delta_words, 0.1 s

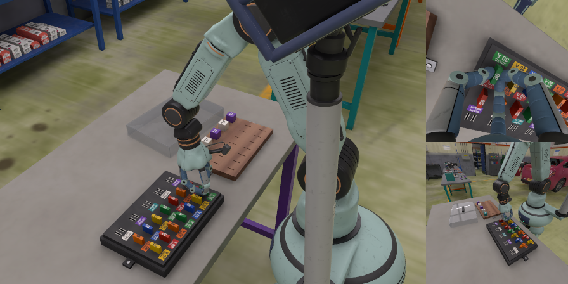R -33 845 865, 20 97 -14, -51 -2 -86, 6, tips 0 -13 145, 6 8 143, -5 8 144. Base. Camera 904, 0 62 79, 100 0 0

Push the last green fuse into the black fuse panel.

R up 6 tipaway 0 open 6t500496500i503502500m496502500 B500500500
